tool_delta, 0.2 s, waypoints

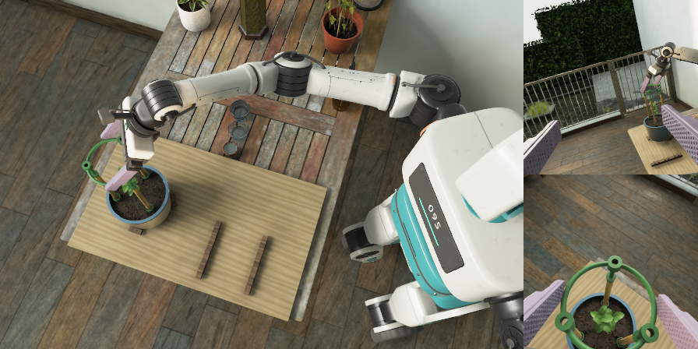R -346 936 406, -61 78 -13, -20 0 98, 117. L 247 718 -101, -90 10 43, 44 11 89, 128. Base. Camera 1285, 0 93 37, 100 0 0

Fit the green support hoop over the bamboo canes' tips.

R496499503500500500490 L500500500
